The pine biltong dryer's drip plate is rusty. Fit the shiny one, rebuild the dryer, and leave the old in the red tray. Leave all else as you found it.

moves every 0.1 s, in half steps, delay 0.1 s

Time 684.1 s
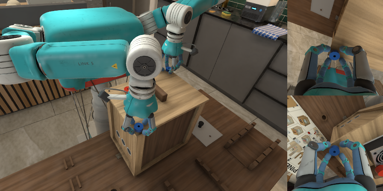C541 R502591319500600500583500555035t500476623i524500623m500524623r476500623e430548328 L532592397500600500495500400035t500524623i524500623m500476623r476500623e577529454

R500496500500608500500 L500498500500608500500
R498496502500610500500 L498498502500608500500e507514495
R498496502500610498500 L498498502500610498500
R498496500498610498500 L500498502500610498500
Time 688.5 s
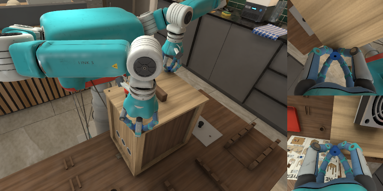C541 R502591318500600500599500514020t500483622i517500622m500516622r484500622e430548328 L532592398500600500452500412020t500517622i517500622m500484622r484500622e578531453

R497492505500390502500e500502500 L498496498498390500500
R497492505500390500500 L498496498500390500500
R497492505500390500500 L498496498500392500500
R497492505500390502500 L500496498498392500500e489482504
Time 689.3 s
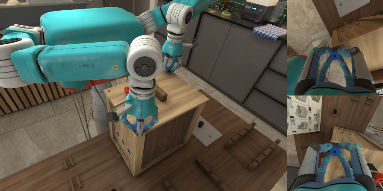C541 R502591319500600500477500597020t500482622i518500622m500516622r484500622e431550328 L532592397500600500591500458020t500517622i518500622m500484622r484500622e574524455

R498492502500390500500e500506498 L498498500500392500500
R498492502500390500500e498502498 L498498500500390500500
R498492502500398500500 L498496500500398500500
R498492502500436500500 L498498500500436500500
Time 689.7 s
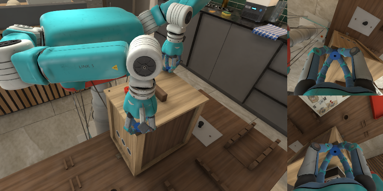C541 R502591319500600500414500552020t500482622i518500622m500516622r484500622e431551327 L532592397500600500593500536020t500518622i517500622m500484621r484500622e571520456

R500492502500476500500
hold
hold
R500492502500502500500t500510495i484500491m500485492r515500492 Lt500489494i484501492m500514493r515501492
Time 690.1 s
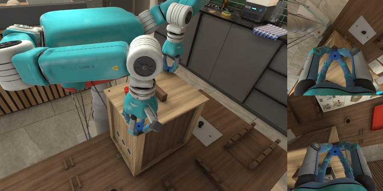C541 R502591319500600500409500542020t500482622i518500622m500516622r484500622e431552327 L532592397500600500589500545020t500518622i517500622m500484621r484500622e571520456

Rt500503499i494500498m500495498r505500498 Lt500496498i494500498m500505498r505500498
Rt500499500i501500500m500501500r499500500 L496498501500504500500t500501500i501500500m500499500r499500500
R498494502500510498500t500498500i502500500m500502500r498500500 L496498501500512500500t500502500i502500500m500498500r498500500
R498494502500550498500t500497500i502500500m500502500r497500500 L498498502500548500500t500503500i503500500m500497500r497500500
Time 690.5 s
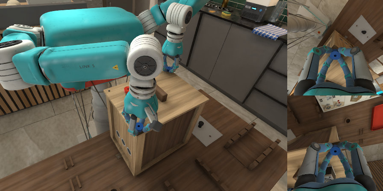C541 R502590319500600500411500545025t500481622i521500623m500519623r482500622e431551327 L532592397500600500591500542024t500520622i519500622m500483622r482500622e571520455

R498498502500590500500t500497500i502500500m500502500r497500500 L498498502500588500500m500497500e508512500
R498498502500606500500i501500500m500502500e500492502 L500498502500606500500i502500500r498500500
R498498500498608500500i502500500m500503500r497500500 L500498502500608500500
R498496500498610500500t500498500i502500500m500503500r496500500 L498496502500608498500i501500500m500497500r497500500
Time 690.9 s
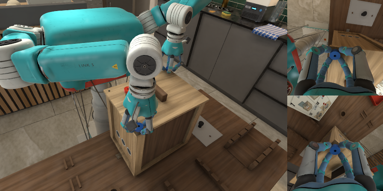C541 R502590319500600500464500593030t500478622i522500623m500521623r480500622e431550328 L532592397500600500596500471028t500522622i522500622m500480622r480500622e573523455

R500498502500610498500i502500500m500503500e500496500 L500496502500608498500t500501501i502500501m500496501r496500501
R498498502500610498500t500498501r497500501 L500498502500608500500t500502501m500496501
R498498502500610500500e498490502 L498498502500610500500i502500501m500497501e508514498
R498498502500610500500m500501501 L498498502500610500500
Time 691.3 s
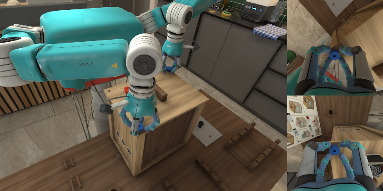C541 R502590319500600500535500594034t500476623i524500623m500524623r476500623e430549328 L532592397500600500553500415033t500523623i523500623m500477622r477500623e575526454

R498496500500610498500i501500500 L498496500500608500500t500501500r499500500
R498496500500610498500 L500498500500608500500i501500500
R498498500500610500500e501490504 L500498502500610500500e508512498
R500496502498610500500 L500496502500608498500
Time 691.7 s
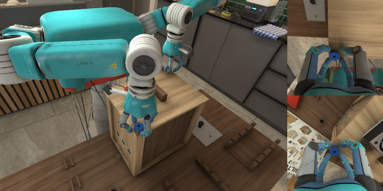C541 R502590319500600500596500528036t500476623i525500623m500525624r475500623e430547328 L532592397500600501464500407035t500525623i524500623m500476623r476500623e577531453

R498496502498610500500 L498496502498608498500
R498498502500610498500 L498498502500608500500
R500498500500610498500e496488503 L500498502500608500500e507516497
R498496500500610498500 L498498500500608500500
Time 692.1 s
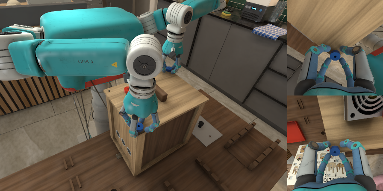C541 R502591319500600500585500448036t500476623i525500623m500524624r475500623e430545329 L532592397500600500407500462035t500525623i525500623m500476623r476500623e579534452

R498494502500610498500 L498496502500608500500e506512497
R498498502500610500500 L498498502500610500500
R498498502500610500500 L500498502500610498500
R498498502498608500500e499486504 L500498502500608498500e505514495
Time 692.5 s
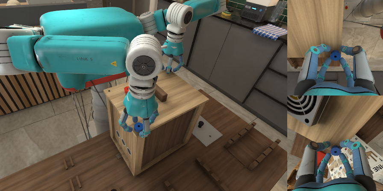C541 R502590319500600500529500404036t500476623i525500623m500524624r475500623e430544329 L532592397500600500405500533035t500525623i525500623m500476623r476500623e580537452

R498496500498608498500 L498496500500608500500
R498496502500610498500 L498496502500608500500
R500498502500612498500e501488506 L500498502500608498500e505516495
R500496500500610500500 L500498500500610498500
